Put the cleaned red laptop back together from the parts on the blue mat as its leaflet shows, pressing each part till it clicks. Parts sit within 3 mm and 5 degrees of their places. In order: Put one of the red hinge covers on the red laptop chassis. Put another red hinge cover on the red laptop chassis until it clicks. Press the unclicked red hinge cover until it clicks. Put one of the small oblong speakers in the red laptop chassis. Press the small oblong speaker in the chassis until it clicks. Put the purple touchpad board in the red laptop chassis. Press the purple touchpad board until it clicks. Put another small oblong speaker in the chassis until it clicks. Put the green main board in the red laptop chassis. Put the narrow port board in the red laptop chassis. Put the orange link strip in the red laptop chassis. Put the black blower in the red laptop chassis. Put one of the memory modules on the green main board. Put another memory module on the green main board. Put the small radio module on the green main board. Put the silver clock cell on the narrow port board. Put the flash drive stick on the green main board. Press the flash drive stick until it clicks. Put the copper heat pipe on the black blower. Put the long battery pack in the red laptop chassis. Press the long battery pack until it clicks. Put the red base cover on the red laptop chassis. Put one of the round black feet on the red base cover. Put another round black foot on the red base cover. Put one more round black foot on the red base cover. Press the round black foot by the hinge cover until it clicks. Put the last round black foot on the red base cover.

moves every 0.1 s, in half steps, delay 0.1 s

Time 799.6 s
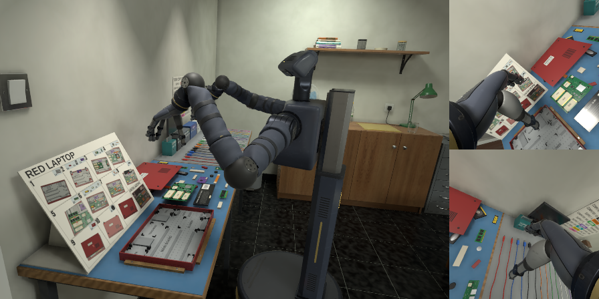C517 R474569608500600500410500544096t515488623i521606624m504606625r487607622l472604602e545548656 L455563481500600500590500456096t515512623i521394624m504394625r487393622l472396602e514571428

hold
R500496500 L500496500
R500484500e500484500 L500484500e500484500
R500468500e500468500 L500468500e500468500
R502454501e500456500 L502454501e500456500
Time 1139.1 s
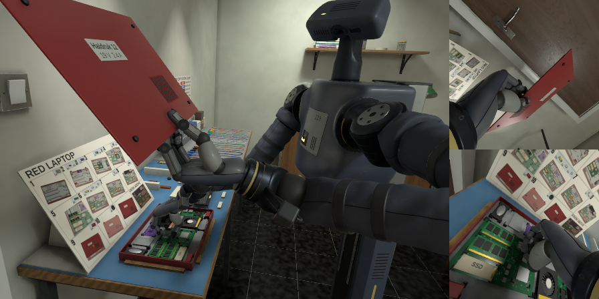C517 R460626433499600500402499522000t517541605i519551606m507544570r490540563l479539556e526599496 L480520347450414509586450505000t514459624i521447625m502450625r488452618l472447608e584530298

R506478590500512500500t499484502m499500502r500500502l500500502e510498566
R508484602500514500500i499509501m500500502r500500502e521500571
R508490604500514500500m500499502l500500502
R507492606500514500500r500500501
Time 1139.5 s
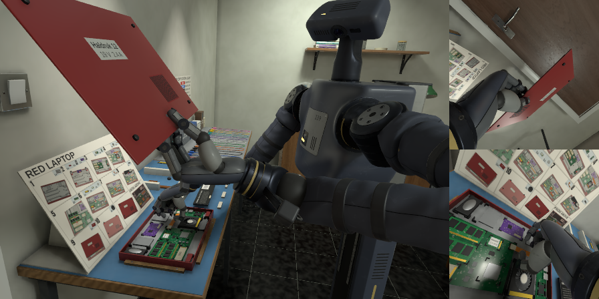C517 R461621453499600500405499531016t517525606i517569607m506544573r490541566l479539558e530599511 L480520347450414509586450505000t514459624i521447625m502450625r488452618l472447608e584530298

R507492606501514498500
R507494606501514498500
R507496606501514498500e532484570
R507496606500514500500e532478570
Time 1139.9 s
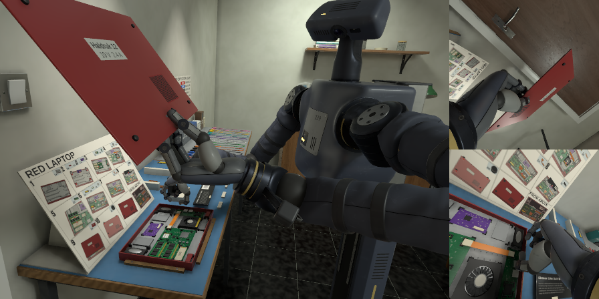C517 R462620476499600500409499541016t517525606i517569607m506543574r490541566l478539560e536597526 L480520347450414509586450505000t514459624i521447625m502450625r488452618l472447608e584530298

R507496606500514500500
R508498604500514500500
R507498606500514500500
R507498606501514498500
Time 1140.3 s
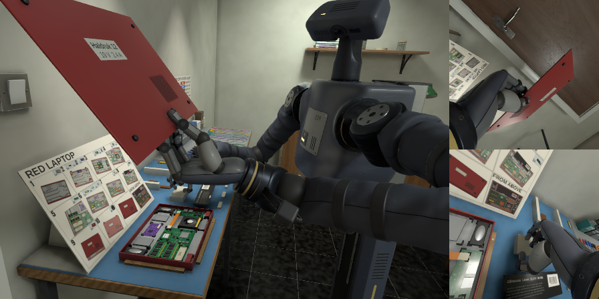C517 R462619497499600500413499549016t517525606i517569607m506543574r490541566l478539560e543593537 L480520347450414509586450505000t514459624i521447625m502450625r488452618l472447608e584530298

R507500606501514498500e536468552
R507502606500514500500e537464551
R507500606500516500500e536466545
R507500606502514501500e534466538
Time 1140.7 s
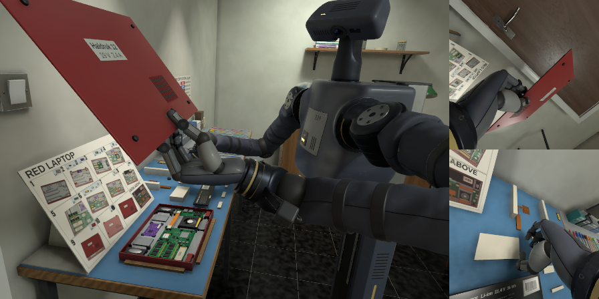C517 R463619523500600500420500559016t517525606i517569607m506543574r490541566l478539560e553584552 L480520347450414509586450505000t514459624i521447625m502450625r488452618l472447608e584530298

R507502606502514501500e533466535
R508502604500514500500
R508504604500514500500
R507504606501514498500
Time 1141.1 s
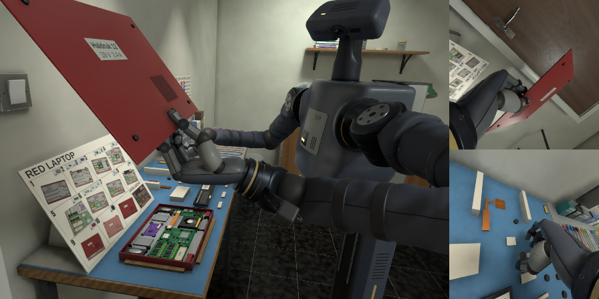C517 R464620547500600500427500568016t517525606i517569607m506543574r490541566l478539560e559577559 L480520347450414509586450505000t514459624i521447625m502450625r488452618l472447608e584530298

R507506606501514498500
R507506606502514501500
R508508604502514501500
R509510600500514500500e502482511
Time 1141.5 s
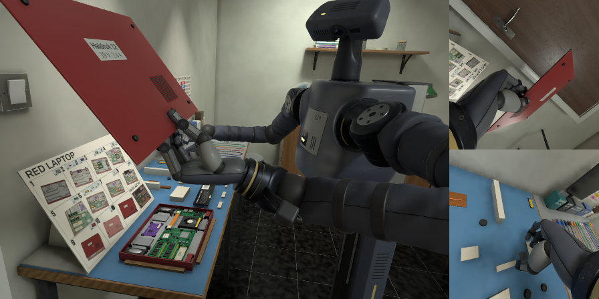C517 R464621570500600500434500575016t517525606i517569607m506543574r490541566l478539560e562573562 L480520347450414509586450505000t514459624i521447625m502450625r488452618l472447608e584530298

R508512589500514500500e496486509
R504514574502510501500
R502518550502506501500
R502522524501504498500
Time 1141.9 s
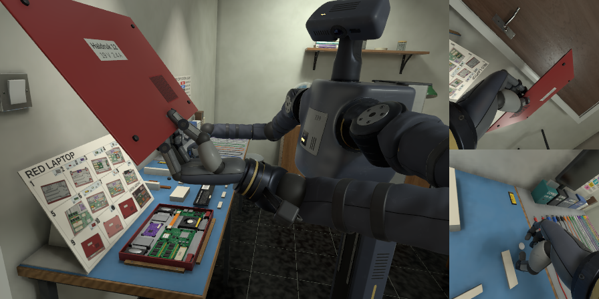C517 R465624589500600500441500581016t517525606i517569607m506543574r490541566l478539560e561571563 L480520347450414509586450505000t514459624i521447625m502450625r488452618l472447608e584531298

R502518507
hold
hold
R500500500
